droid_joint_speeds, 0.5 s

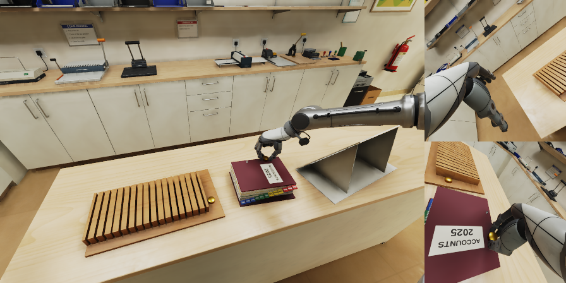R joints 81 81 -98 107 112 -30 -26, 619 -351 82, -1 -1 -100, 59 80 -2, 17, tips 16 34 134, 26 67 135, 7 66 134, -12 47 60. L joints 0 84 45 129 91 -99 35, 429 499 378, 0 0 -100, -100 -1 0, 104, tips 9 10 133, 25 -112 135, 6 -113 135, -11 -113 131. Torso joints 736. Base. Head -12 38. Camera 137 -18 587, 77 -17 -62, -21 -98 0

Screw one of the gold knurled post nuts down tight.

[-0.22, 0.09, -0.01, 0.33, -1.97, -0.07, 2.55, 0.98, 0.000, 0.000, 0.000, 0.000, 0.000, 0.000, 0.000, 0.000, 0.000, 0.000, 0.000, 0.000, 0.00, 0.00, 0.01, -0.01, 0.01, 0.00, 0.00, 0.00, 0.000, 0.000, 0.000, 0.000, 0.000, 0.000, 0.000, 0.000, 0.000, 0.000, 0.000, 0.000, -0.003, 0.000, 0.000, 0.000, 0.00, 0.00]
